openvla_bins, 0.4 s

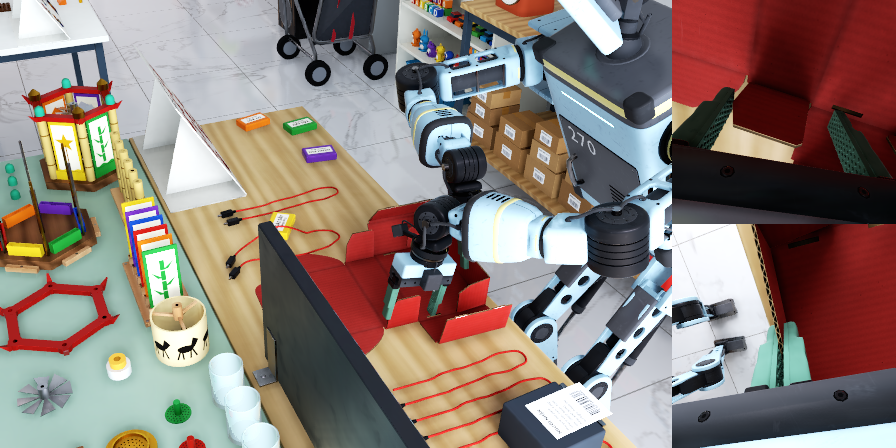R 274 79 1561, 8 95 30, -94 17 -30, 3. L 144 166 1448, -20 85 48, 91 -2 41, 89. Base. Camera 987, 1 -83 -56

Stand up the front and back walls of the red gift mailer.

129 130 125 128 128 128 0 145 114 123 132 133 121 206 128 128 128
